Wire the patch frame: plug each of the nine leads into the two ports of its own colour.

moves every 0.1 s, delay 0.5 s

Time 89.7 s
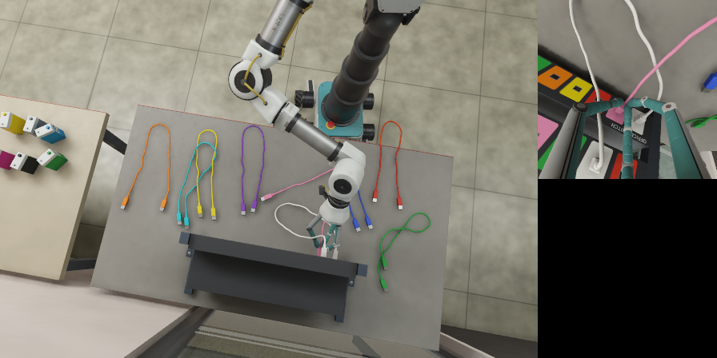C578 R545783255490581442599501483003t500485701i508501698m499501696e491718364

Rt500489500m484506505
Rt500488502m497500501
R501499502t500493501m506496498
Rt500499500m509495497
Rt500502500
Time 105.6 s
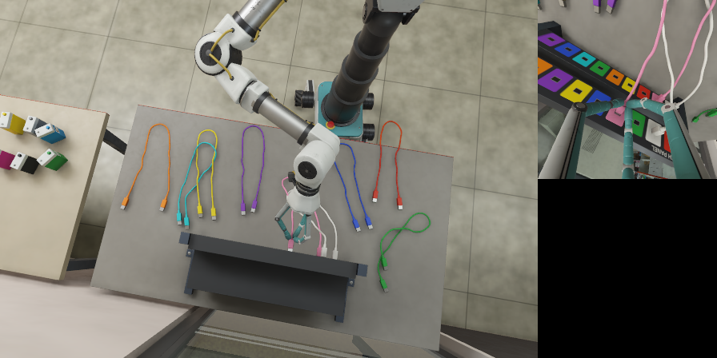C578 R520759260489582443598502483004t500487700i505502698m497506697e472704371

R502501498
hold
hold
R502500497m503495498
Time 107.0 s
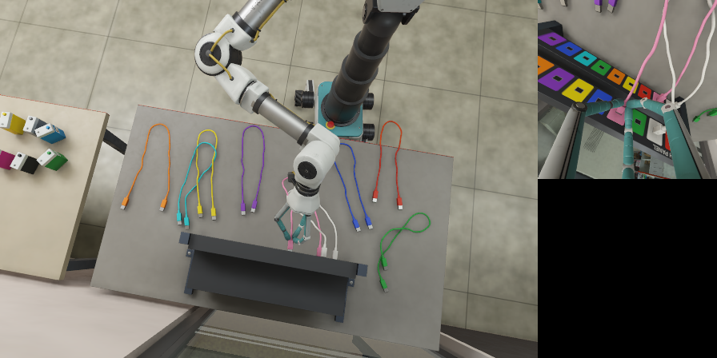C578 R520759260489581443598502483004t500486700i505501698m497504697e472704372

Rm503495499
R501499486m505492498
R500500494m508488497e496496502
R502500498m508485496
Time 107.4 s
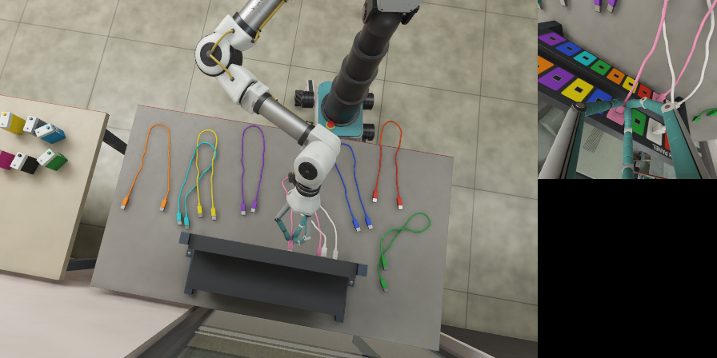C578 R520759260488582443598502482004t500485700i506500698m497504697e473704371

R502501501m508482494
R502501502m509480492
R502501501
hold
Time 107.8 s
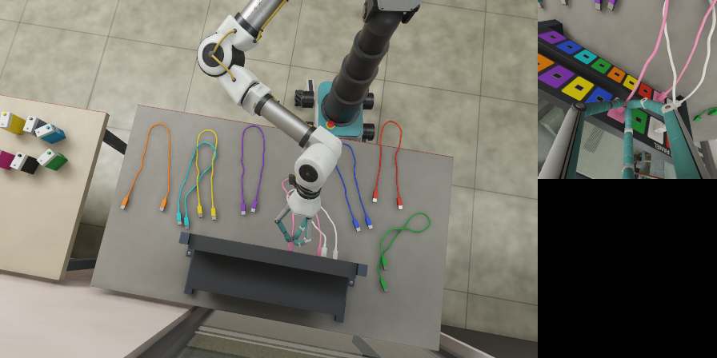C578 R520758258488582443598502482004t500487700i505502698m497505698e473704370

hold
Rt500490500i502503502m497502500
Rt500493498m496503500
Rm494504500
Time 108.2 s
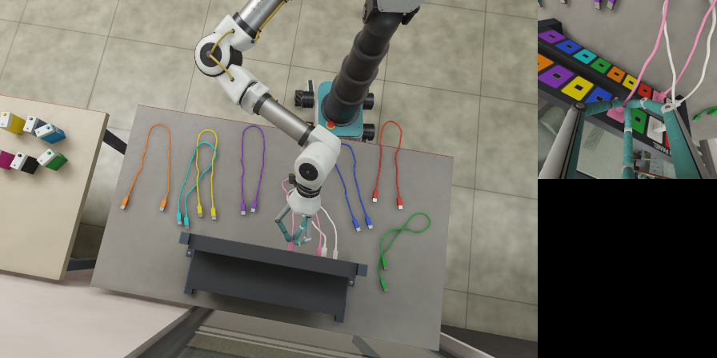C578 R521758259489581443598501483004t500486700i505501698m497504698e472703371

Rt500491499m495503501
Rt500490501m499500501
Rt500493501m502498501
Rt500499501m502497501
hold
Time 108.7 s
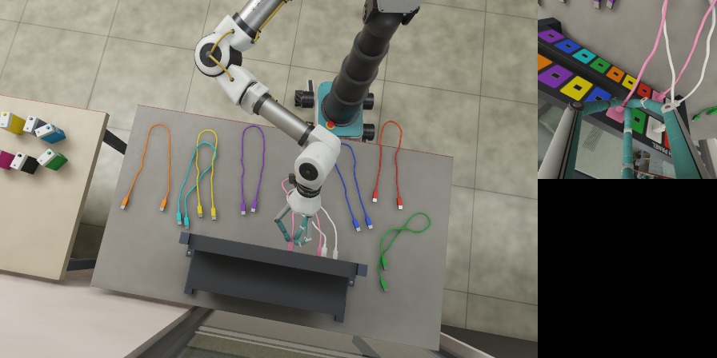C578 R521759258489581442599501483012t500479699i507503700m494505698e472703371

hold
hold
R502491505m501498499
R502483510m501497499
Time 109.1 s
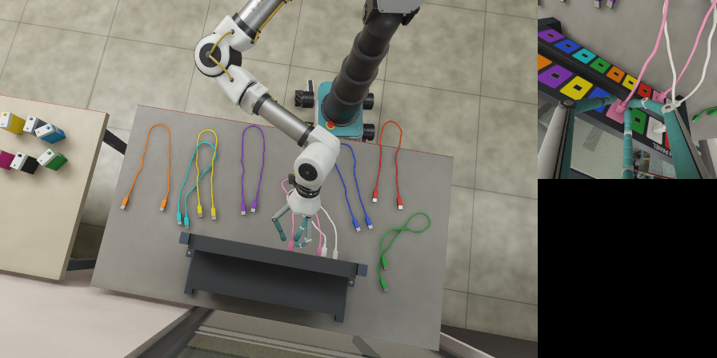C578 R521759258489581442599501483019t500470700i507504700m492505700e472703371

R493479519501499500500
R481483528502497501500m500499500
R469500532503496501500m500501501
R462518533503494501500
R459532531504494500500m500501500
R459540529504493500500m500501500
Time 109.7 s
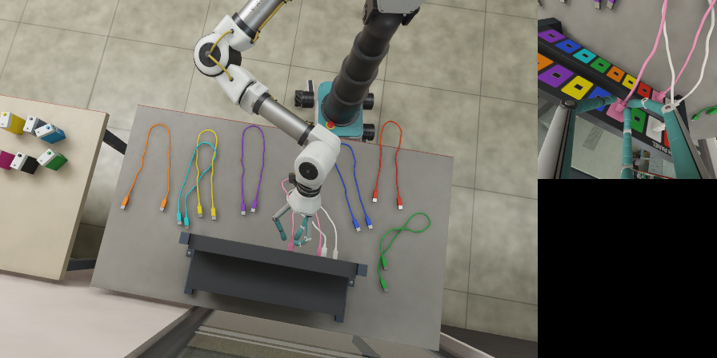C578 R521756260489581442599501483017t500471700i507504700m493503699e470702372

R460542528504493501500
R461544528504493501500
R461543528504493501500
R461543528504493501500
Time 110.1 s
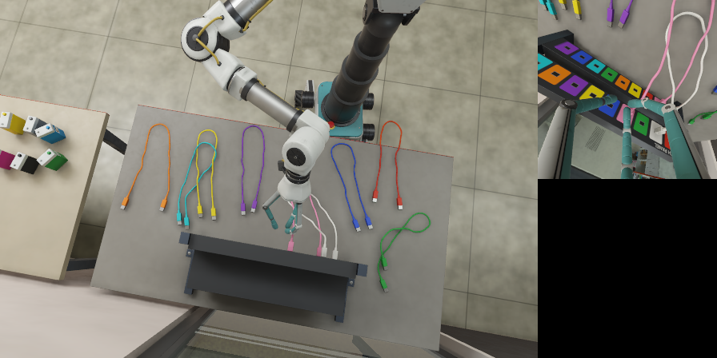C578 R511757270491583444599503488017t500471700i507504700m493504700e461697384

R462543527504494501500
R465542525503494501500
R473537520502495501500
R482530514
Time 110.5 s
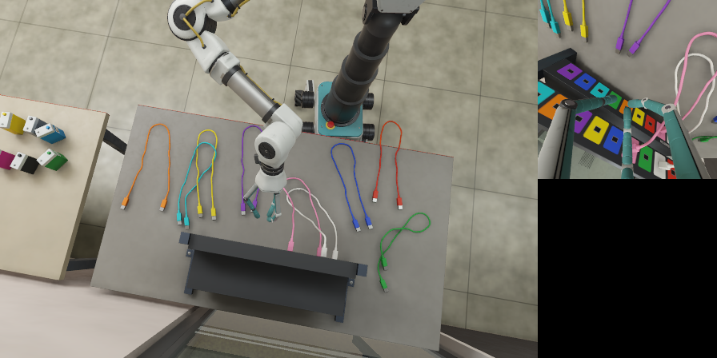C578 R498771279495585448600504496018t500471700i507504700m493504700e455693395

R491519508501498501500
hold
hold
hold
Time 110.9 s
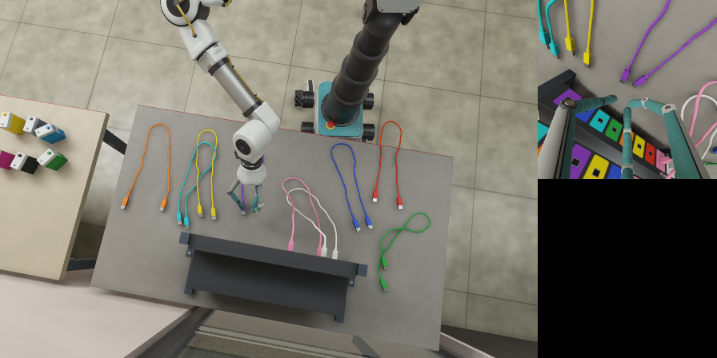C578 R486786287498587451600504503018t500471700i507504700m493504700e452691402

hold
R501508501495500499500
R502517502490500498500
R502523503489499497500
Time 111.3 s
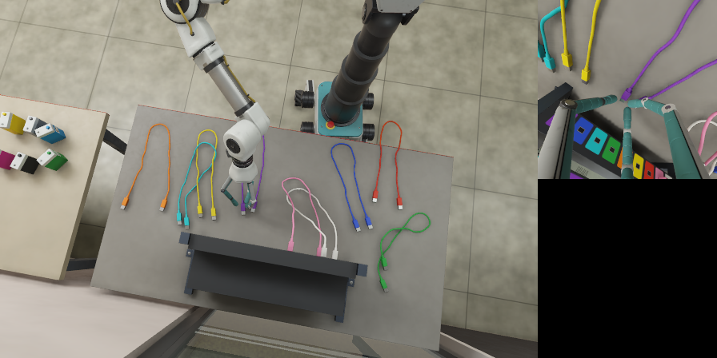C578 R482792290498588452600505506018t500471700i507504700m493504700e452692402

R502521503490499497500
R501513502
hold
hold
Ri502501500
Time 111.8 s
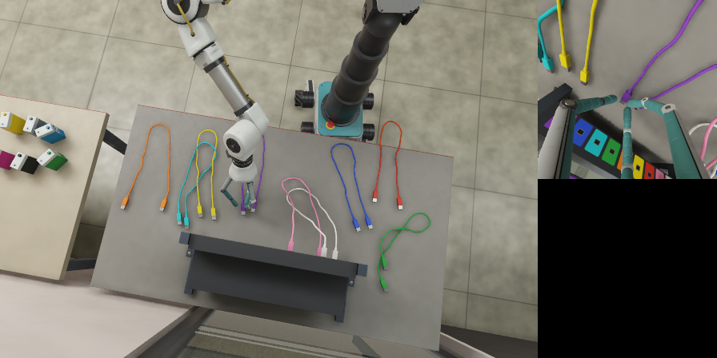C578 R482796289499585447600504505018t500471700i507504700m493504700e453694405

Ri504502500
Ri505503501
R501499500i507503502
R501500500i507503503
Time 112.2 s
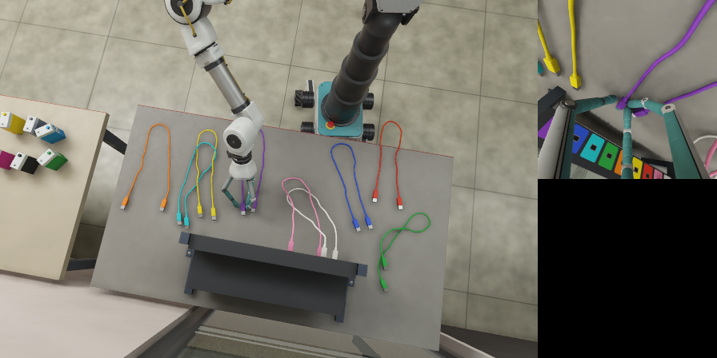C578 R483800289501581441600503506017t500471700i506503699m493504700e453697407

R501500499i508503503
Ri507503504
Ri506502504
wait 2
Ri506501502
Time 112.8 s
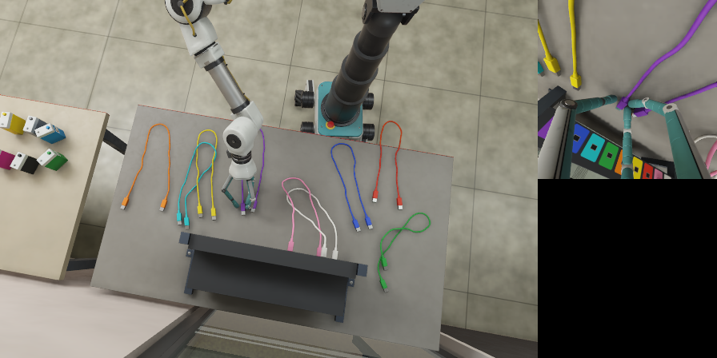C578 R482800289501581441600503506018t500471700i508505699m493504700e453697407

Rt500511500i504501500m507496496
Rt500516497i502500499
Rt500518495i492495495
Rt500519494i488492494m506495497
Rt500519494i485489493m508491496
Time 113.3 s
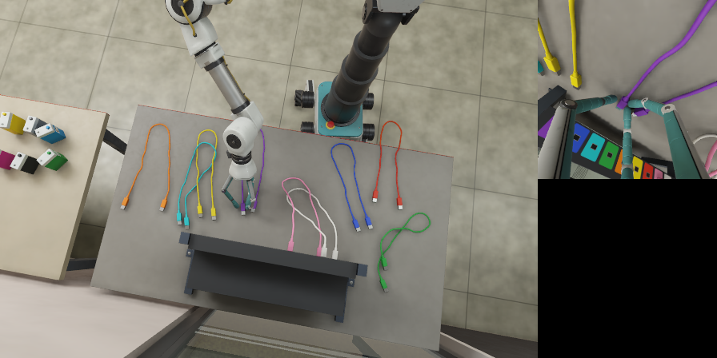C578 R482800289501581441600503506018t500471700i507504700m493504700e453697406

Rt500519494i486487493m511487494
Ri488485492m511484493
Ri489483492m511482492
Ri490482492m510481492
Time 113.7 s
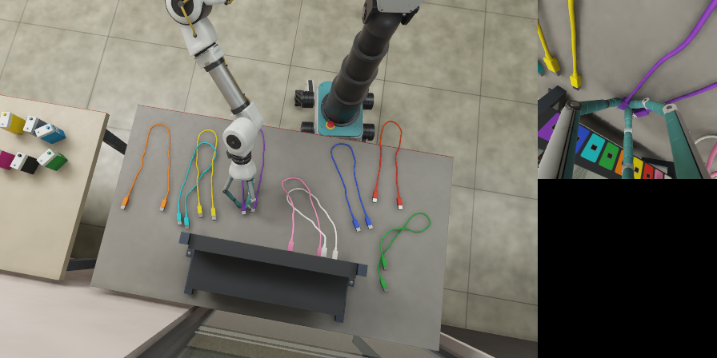C578 R482800289501581441600503506009t500482698i505505698m496505698e453697406

hold
hold
R500491501
R499483500500501501500
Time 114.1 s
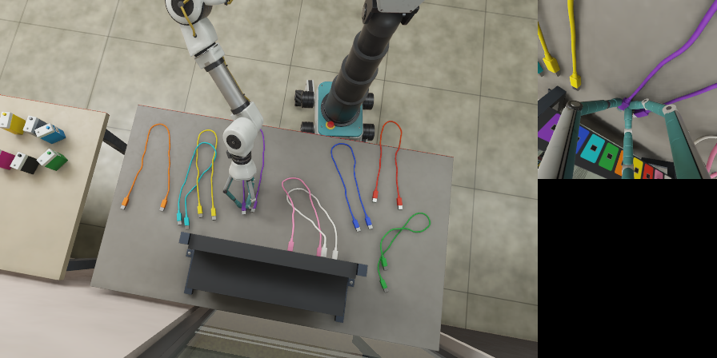C578 R482800289501581441600503506007t500482698i505504698m496504697e453697406

R492472495499503501500
R483466489500506500500
R471465483500509500500
R463467477500512500500
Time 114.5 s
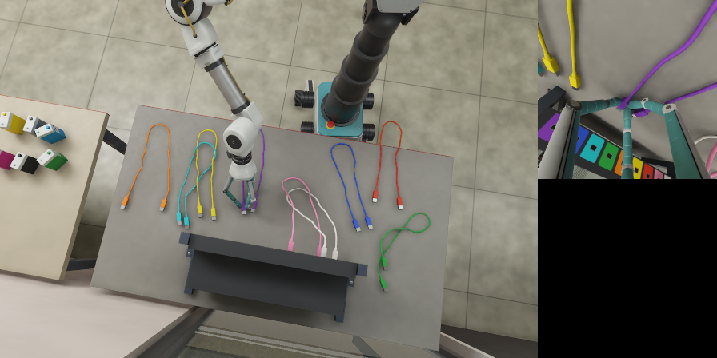C578 R482800289501581441600503506007t500481699i505503698m496503697e453697406

R460471475500513500500
R462474475500512500500
R471481476500509500500
R480488478500506501500
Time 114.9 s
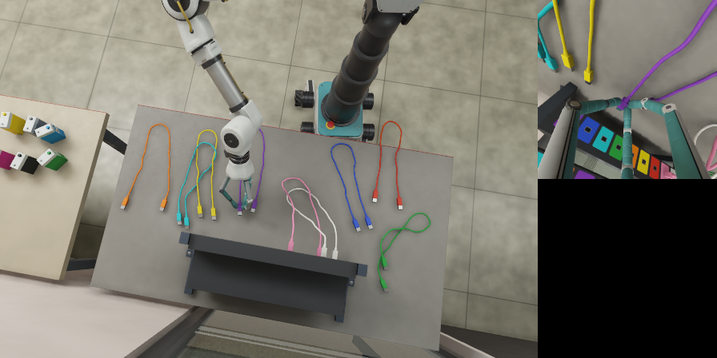C578 R477791286498581441600503500007t500481699i505503698m496503697e452692406

R490494485
R496497492
hold
hold
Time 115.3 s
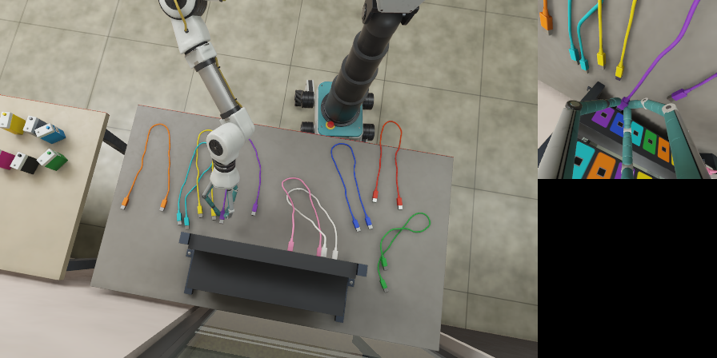C578 R464783278490581442599503487007t500481699i505503698m496503697e451690403

hold
hold
hold
hold
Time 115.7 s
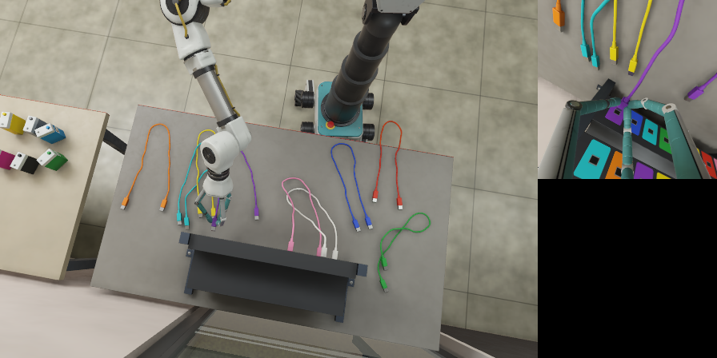C578 R461782274488581442599503485007t500481699i505503698m496503697e453692400

hold
hold
hold
R501498496501501500500
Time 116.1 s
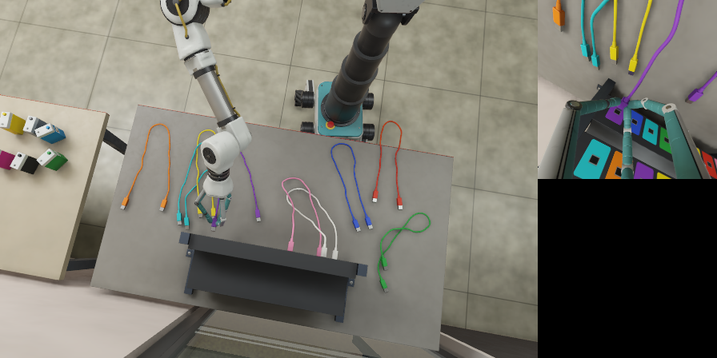C578 R461782273488581442599503485007t500481699i505503698m496503697e453692400

R501498490502502500500e504502487
R502497487
R501498487501502500500
R501498490
R500498492
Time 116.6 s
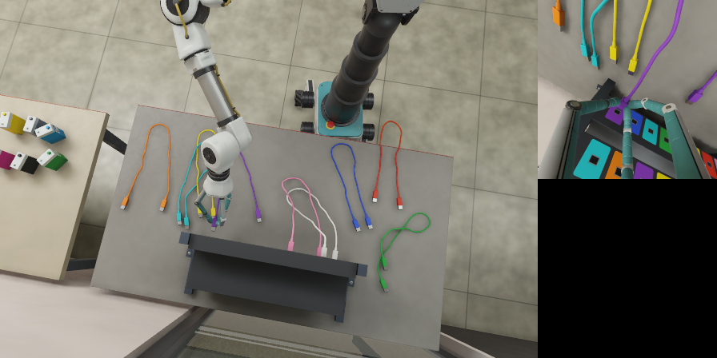C578 R461782273488581442599503485007t500481699i505503698m496503697e453692400

R499497492
R500498491
R500498493500500500500
hold
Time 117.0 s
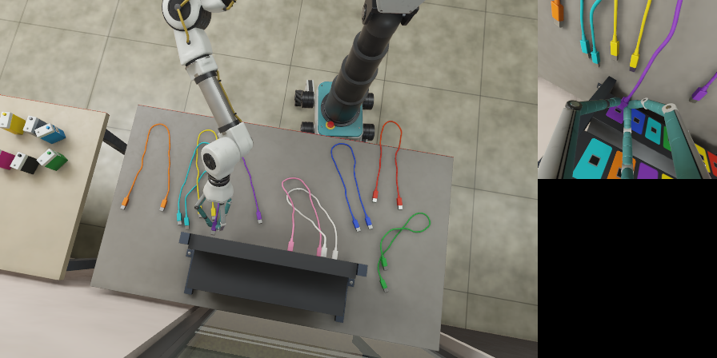C578 R461782269487582444598503483007t500481699i505503698m496503697e454693396

hold
hold
hold
hold
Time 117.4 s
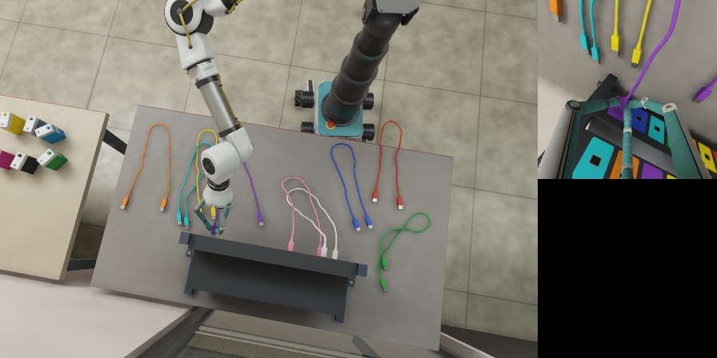C578 R461782267487582444598503482007t500480699i506502698m497502696e455694393

hold
hold
Rt500489500i507504500m489507503
Ri508505499m487508503
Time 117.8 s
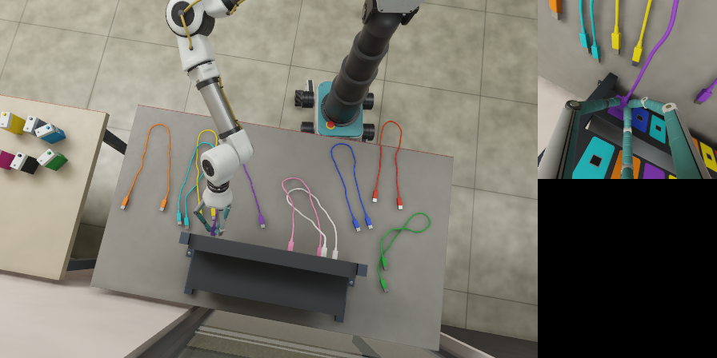C578 R461782266487582445598503482007t500480699i507502698m497502696e456694393

Rt500489500i508505500m486509504
Rt500494500i503503501m495503502
Rt500499500i498499501m500499501
Rt500502500i496498501m504496500
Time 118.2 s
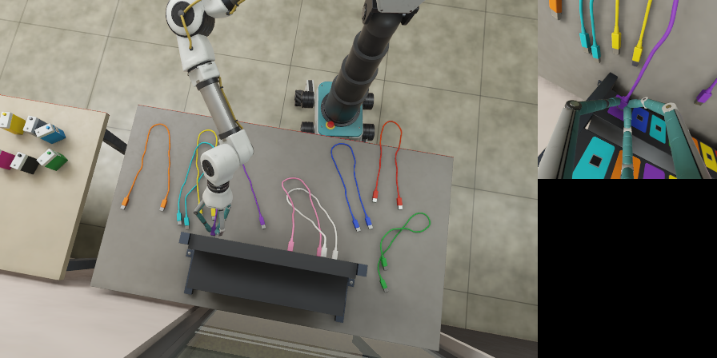C578 R461782266487582444598503482009t500478699i507502697m497502696e456694393

Rm507493499
Rm504496499
Rt500500501i499500501m500501500
Rm498503501
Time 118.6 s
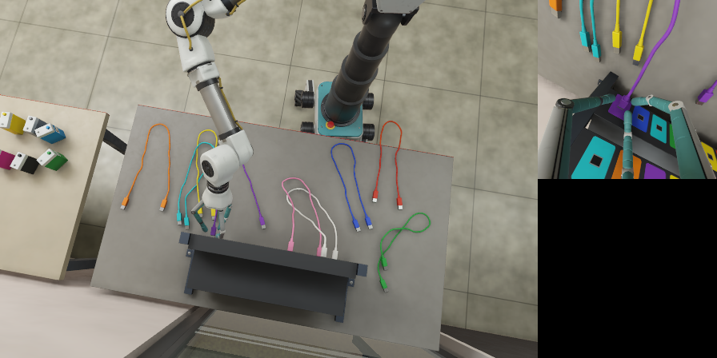C578 R461782266487582444598503482030t500467699i514506698m488508699e456694393

Rm498502500
Ri499500500
hold
hold
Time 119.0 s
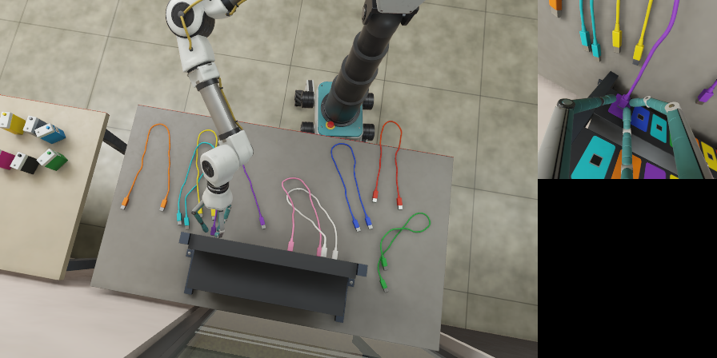C578 R461782266487582444598503482022t500469699i511505699m492504699e456694393

R501500507
R501501512499500500500m500500501
R501503517
R502503517498499500500
R503501512
hold
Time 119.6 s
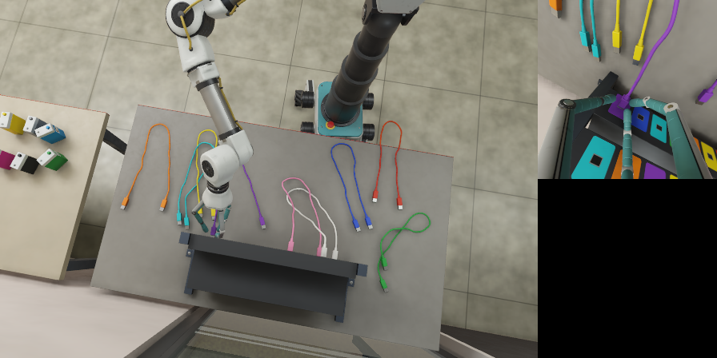C578 R461782266487582444598503482023t500469700i510505699m490506699e456694393

R501499503
hold
hold
hold
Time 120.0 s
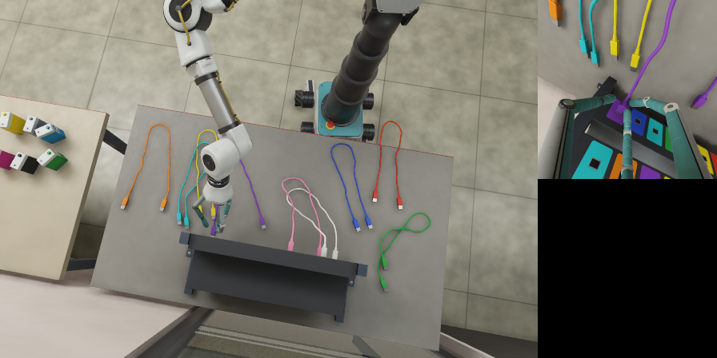C578 R461783271488581443598503483023t500469700i510505699m490506700e454693397

Rt500509501i491495497m510494496
R502498501t500510501
Rt500511500
Rt500512499
Rt500513499
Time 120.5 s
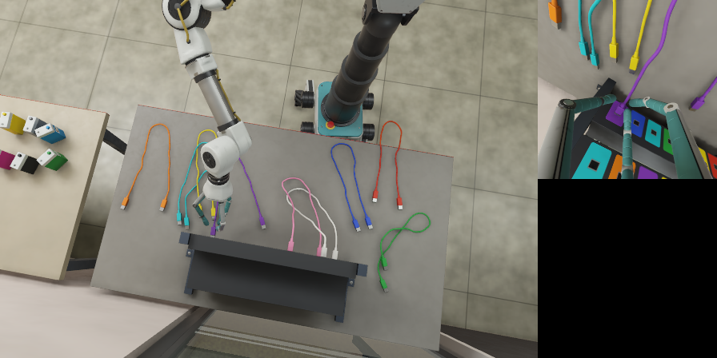C578 R461783271488581443599503483023t500469700i510505699m490506700e454693398

Rt500513498
Rt500515496m508493495
Rt500515495m512488493
Rt500514496m512485493
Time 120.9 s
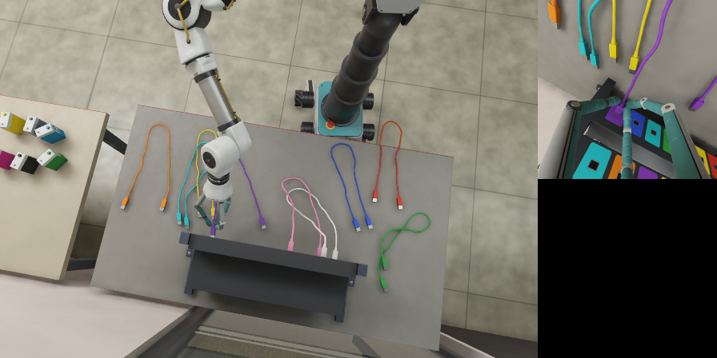C578 R461783271488581443599503483007t500481700i504501697m495503698e454693398

hold
Rm509487495
Rm511483493
Rm510481492
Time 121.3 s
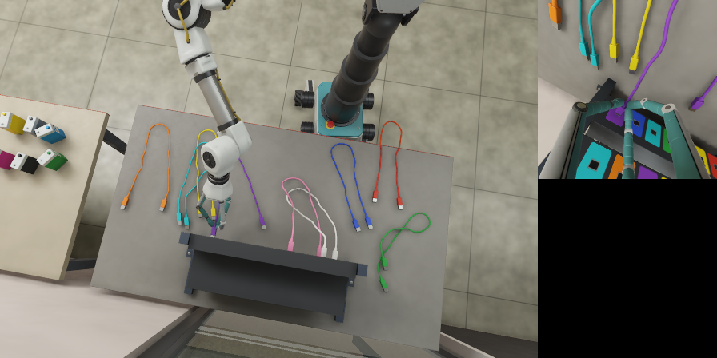C578 R461783271488581443599503483005t500487701i504503698m495506698e454693398

Rm509480492
R501498500
R501498497
R500498494
R499497491
R498497486
R498496482m504493498
R498496481m506489496
